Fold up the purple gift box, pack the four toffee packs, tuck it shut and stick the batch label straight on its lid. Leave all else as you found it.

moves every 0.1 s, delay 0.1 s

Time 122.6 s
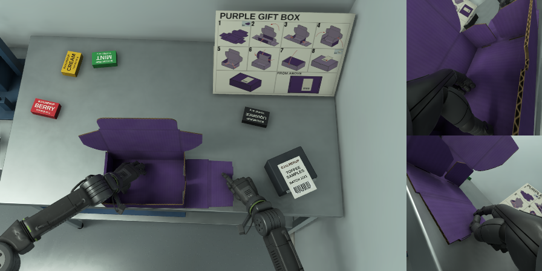C570 R528831326481593533454462580000t527565581i525591603m504533553r492531549l482531546e567794223 L448825328501600501435501424071t512503604i517420605m503418605r489419602l477420590e377769262

R499459523i499500499e491484522 Lt501499501
R499469516i499502499
Ri499504499 Lt501498501m500500502
hold
hold
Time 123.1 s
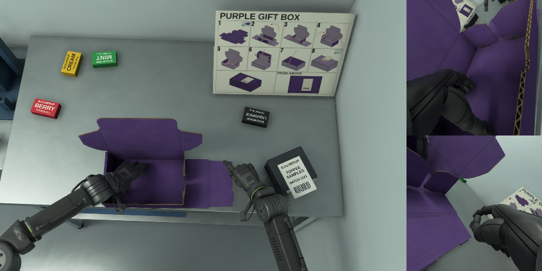C570 R528820333481593532454462580000t527565580i524592602m504533553r492531549l482531546e565790229 L448825328500600501435501424071t512503605i517420605m503419605r489419602l477420590e377769262

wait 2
Lt502497500
R499500498
R498500487498502500500 L498507498
R497499474497504501500 L498505497m501500502
R496499464495506501500 L498505493499501501500
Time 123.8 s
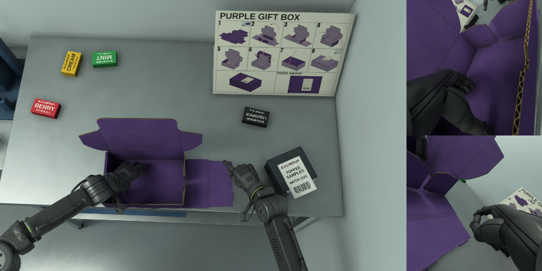C570 R528819330482593532455463582000t527565580i524593602m504533553r492531549l482531546e567789226 L448825328501600501435502424071t512503604i517420605m503419605r489419602l477420590e376769262

R496498459495507502500 L498505488499502501500t502497501
R496498457494507502500 L499505484498503501500
R496498456494506502500 L499505481498503501500m502503501
R495498456494506502500 L498506480498503500500m502505500
R495499456494506502500 L498506481499504500500i500501500m501499500e491498497
